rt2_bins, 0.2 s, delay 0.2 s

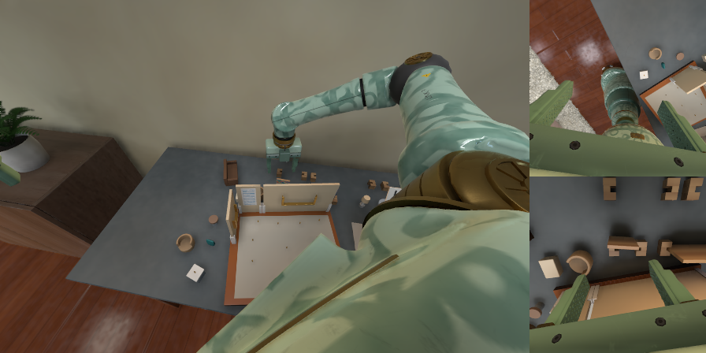R 420 -407 152, -2 -1 -100, -61 -79 1, 78. L 435 152 471, 0 0 -100, 0 -100 0, 110. Base. Head -41 49. Camera 101 -51 648, 50 -43 -75, -65 -76 0

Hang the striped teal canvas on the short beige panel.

0 127 126 118 127 128 117 75 128 128 128 128 128 128 0 128 128 128 128 128
